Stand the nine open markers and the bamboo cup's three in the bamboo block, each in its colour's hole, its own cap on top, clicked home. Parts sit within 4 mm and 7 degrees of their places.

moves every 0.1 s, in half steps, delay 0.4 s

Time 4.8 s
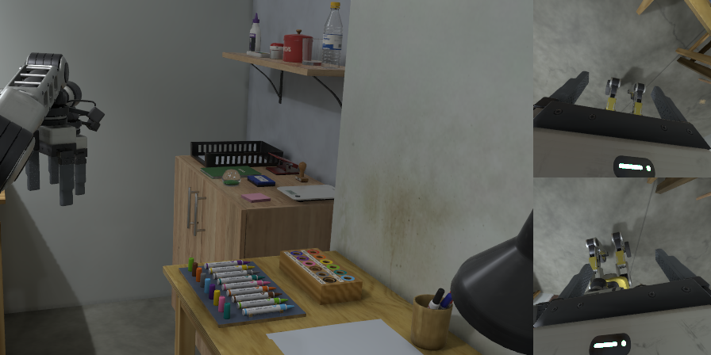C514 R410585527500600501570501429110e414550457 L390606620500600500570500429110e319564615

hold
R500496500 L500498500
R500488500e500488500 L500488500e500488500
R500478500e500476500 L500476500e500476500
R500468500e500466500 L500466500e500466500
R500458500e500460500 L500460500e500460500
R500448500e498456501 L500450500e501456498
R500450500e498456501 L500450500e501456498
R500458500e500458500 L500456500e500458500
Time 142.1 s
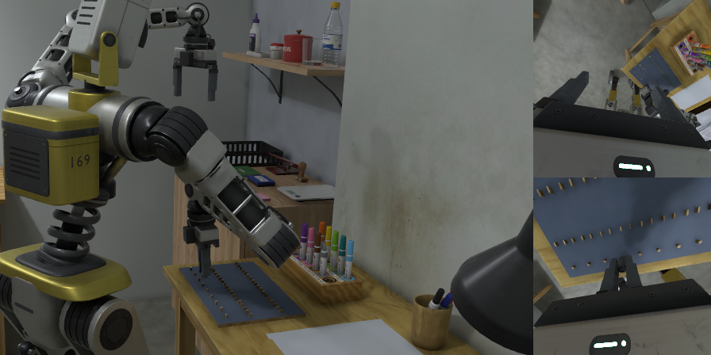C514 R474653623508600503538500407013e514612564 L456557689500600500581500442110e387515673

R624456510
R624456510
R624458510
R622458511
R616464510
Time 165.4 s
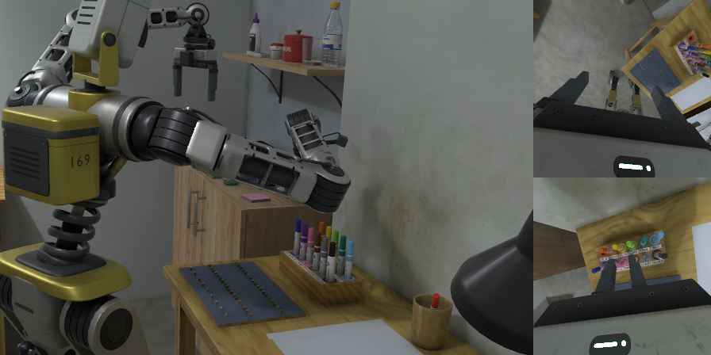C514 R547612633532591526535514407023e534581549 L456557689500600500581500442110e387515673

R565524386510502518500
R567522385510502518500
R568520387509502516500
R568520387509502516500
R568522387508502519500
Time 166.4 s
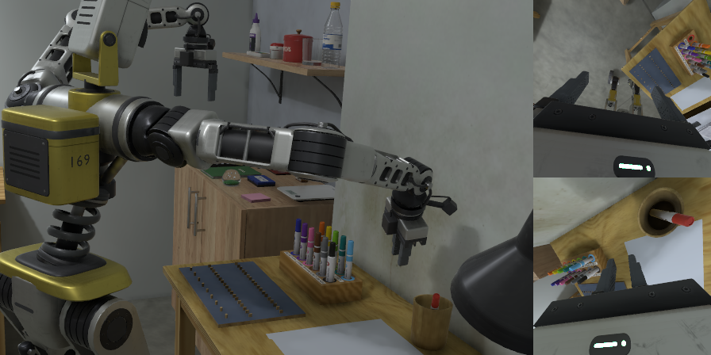C514 R582625571503591542522540411023e525555507 L456557689500600500581500442110e387515673

R518520482
R506510494
R502502499500500500500
hold
hold
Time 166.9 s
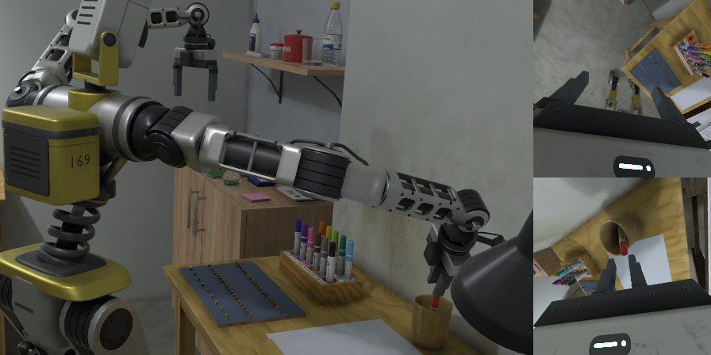C514 R593631553494588547518547414023e528565513 L456557689500600500581500442110e387515673

hold
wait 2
R502512508
R505524515499500498500
R506534519501500498500
R506534519
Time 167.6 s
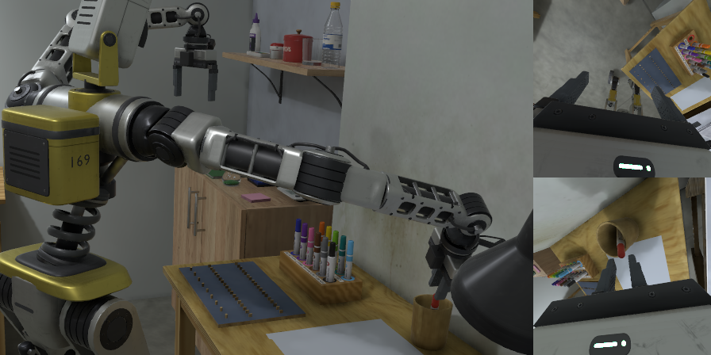C514 R594631553494588547518547414023e528566513 L456557689500600500581500442110e387515673

R503528516
R504520511e502506512
R502510506
hold
hold
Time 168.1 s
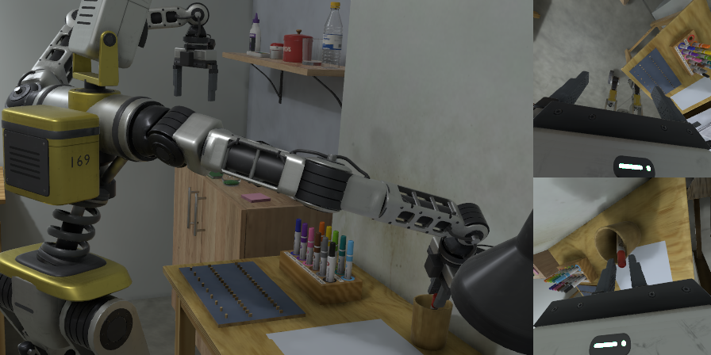C514 R595638558495588548518548414023e529572517 L456557689500600500581500442110e387515673

R500500500499500498477
hold
hold
hold
hold
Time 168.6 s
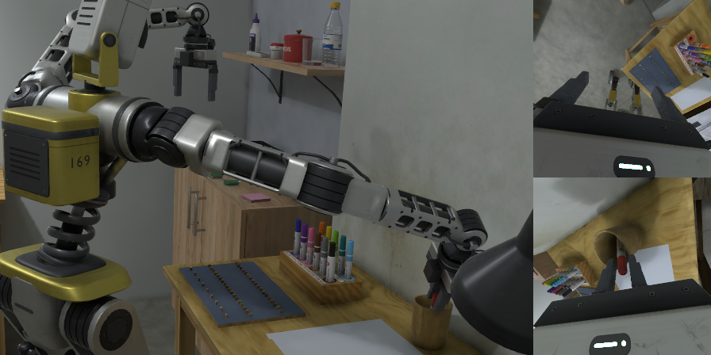C514 R595640559495588547518547414022e530571518 L456557689500600500581500442110e387515673

hold
R496478487
R491452471
R486424454
R482412449
R484424461501502502500
R484448488499506504500
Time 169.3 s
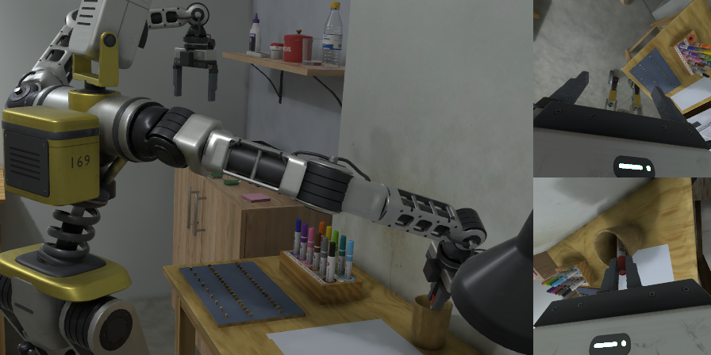C514 R595637557496588547518547414013e528567514 L456557689500600500581500442110e387515673

R475466533496514507500
R464476574495524510500
R454484604493532512500
R453490619491538513500
R453494625490540514500
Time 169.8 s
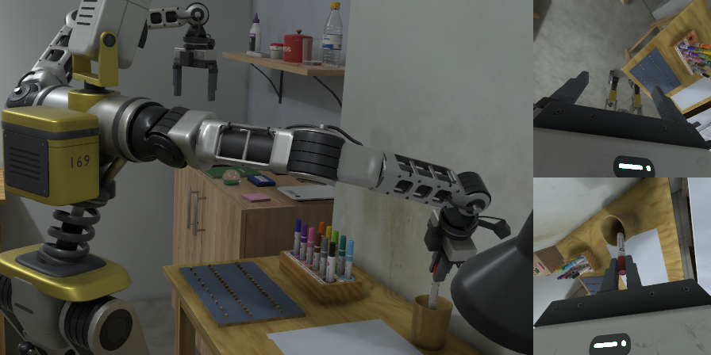C514 R589618551496589546512546412013e523554505 L456557689500600500581500442110e387515673

R453494627490540516500
R456494629492540515500
R460494627492540515500
R460494627490540516500e532566605
R460496629490540516500
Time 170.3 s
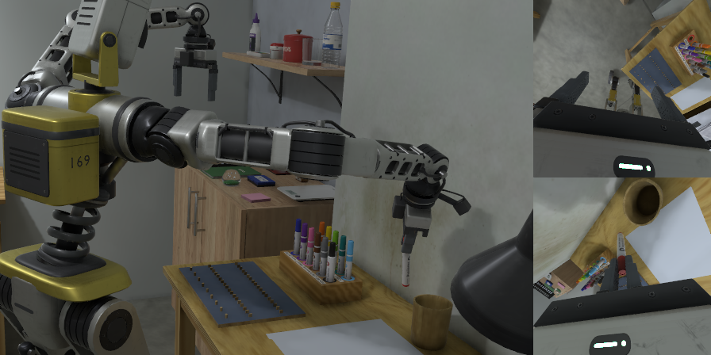C514 R578615579499592539481539410013e527560510 L456557689500600500581500442110e387515673

R461496631490540514500
R460498629490540514500
R462498629490540516500
R462500629490540516500
R458502630490540514500
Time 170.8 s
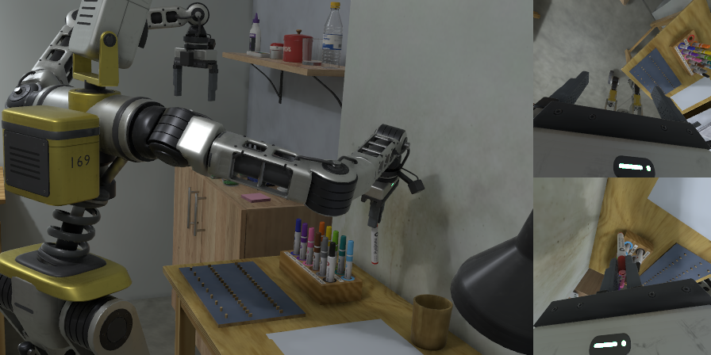C514 R566614618499595530441524423013e535577539 L456557689500600500581500442110e387515673

R456506629491540513500
R451512613491536513500
R447522594493530511500
R444534557497518505500
R446544523501508502500
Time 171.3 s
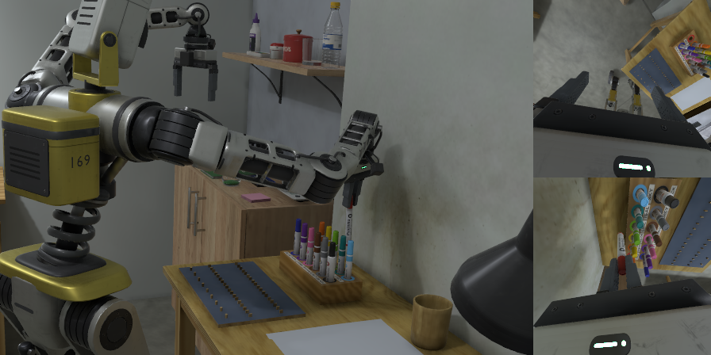C514 R557613650495597522416508446013e529577578 L456557689500600500581500442110e387515673

R461546503
R479538500
R492522500e503504495
Re504496499
hold
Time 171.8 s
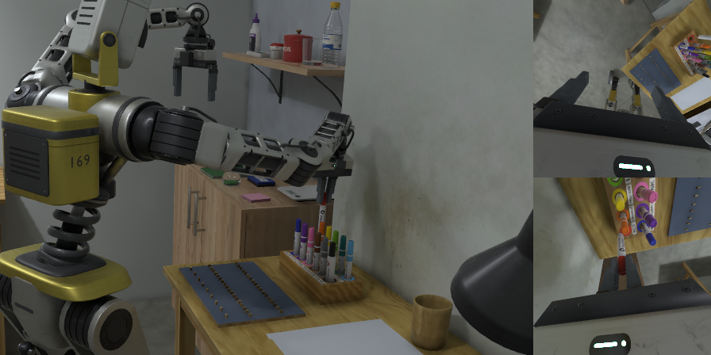C514 R543621667493598519407501462013e522580590 L456557689500600500581500442110e387515673

hold
hold
hold
hold
R499504498496500499500
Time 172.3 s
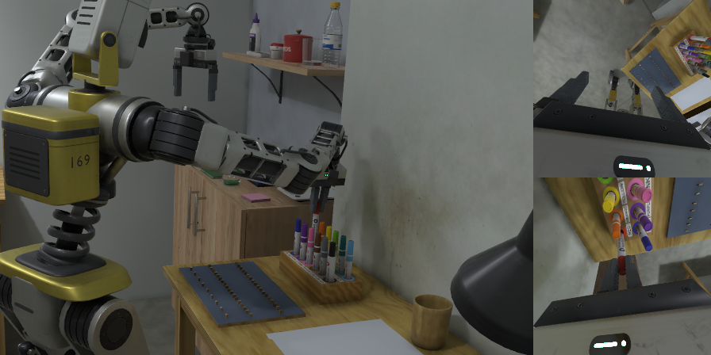C514 R542625667492598519407500462013e522581589 L456557689500600500581500442110e387515673

R501508498493500496500
R500512500495500497500
R500520500
R500536500
R500546500
R500542500
R500530500
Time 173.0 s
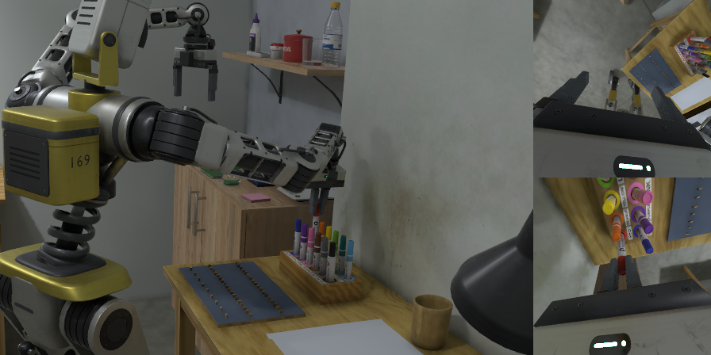C514 R542628667494599516407500462013e521581591 L456557689500600500581500442110e387515673

R500516500
hold
hold
hold
R499502498498500501513
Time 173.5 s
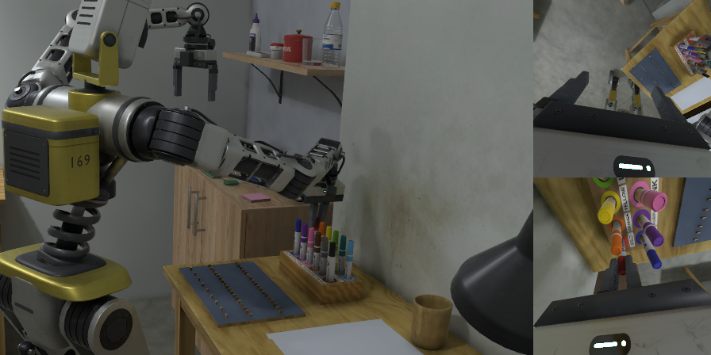C514 R542637667494598516407500462013e519584591 L456557689500600500581500442110e387515673

hold
R500502500
hold
R500490500
R502472499
R496456495
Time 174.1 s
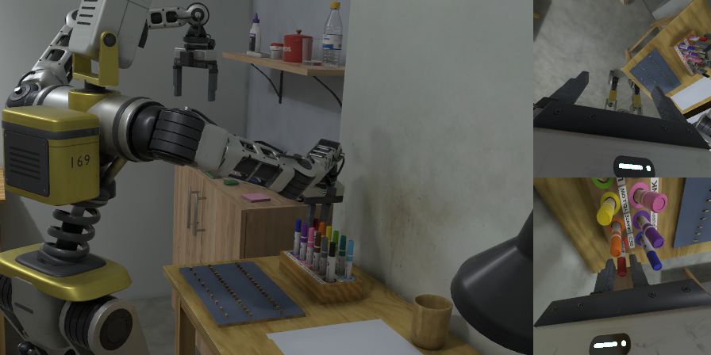C514 R542637667493599515407500462026e519584591 L456557689500600500581500442110e387515673

R484450490
R465452481
R444458473
R427466466e519514461
R418472464
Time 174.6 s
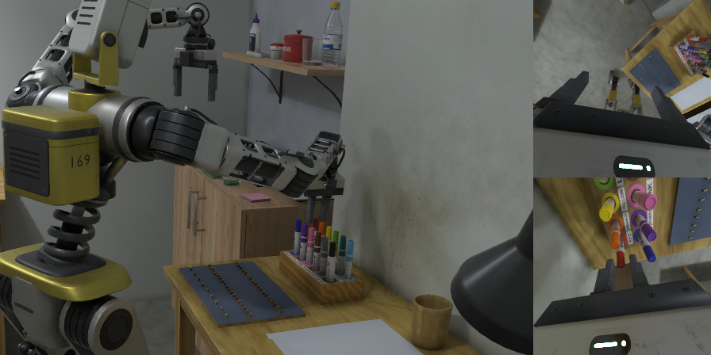C514 R539628665494599516407500462026e521583589 L456557689500600500581500442110e387515673

R418478464
R423480467
R437484473
R457490482
R476496489
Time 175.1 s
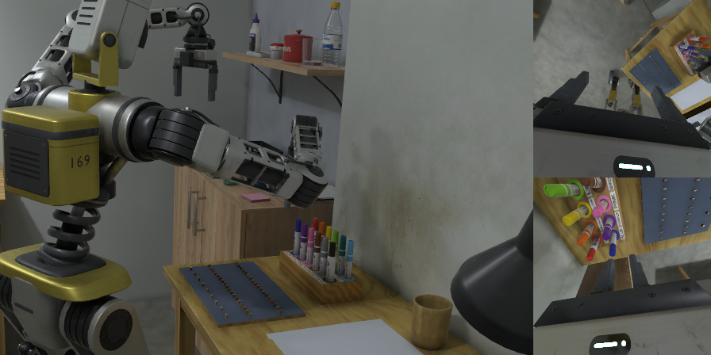C514 R519620657494599516407501462026e525587580 L456557689500600500581500442110e387515673

R490498495
hold
hold
hold
hold
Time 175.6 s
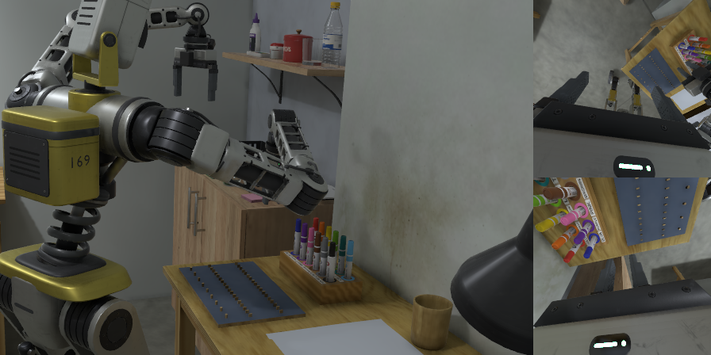C514 R511617653494599515407500462026e525589578 L456557689500600500581500442110e387515673

hold
hold
hold
hold
hold
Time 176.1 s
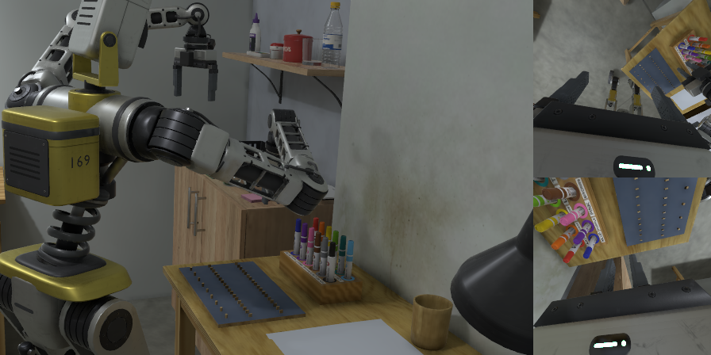C514 R511617653493599515407500462026e525589578 L456557689500600500581500442110e387515673

hold
hold
hold
hold
hold
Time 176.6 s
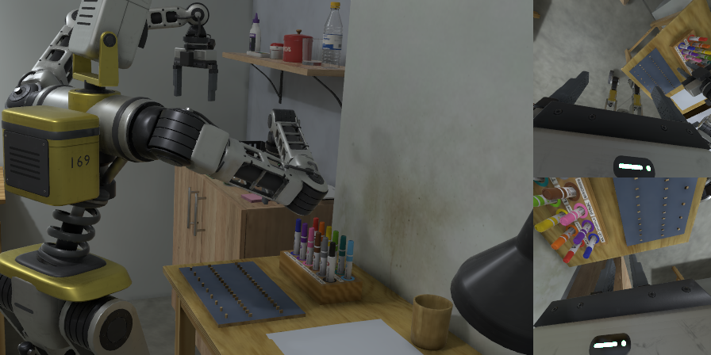C514 R511617653493599515407500462026e525589578 L456557689500600500581500442110e387515673

done
